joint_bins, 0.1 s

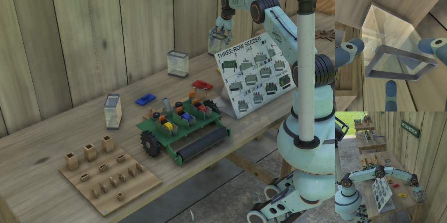R joints 37 57 43 6 51 -24, 611 -463 106, 31 -22 -93, 91 -20 35, 79, tips 0 -48 147, 41 24 147, -41 24 146. Torso joints 264. Base. Camera -419 1471 1054, 49 -68 -55, -82 -57 -4

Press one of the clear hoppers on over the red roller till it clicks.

128 128 129 128 128 128 143 128 128 128 128 128 128 128 128 128 128 128 128 128
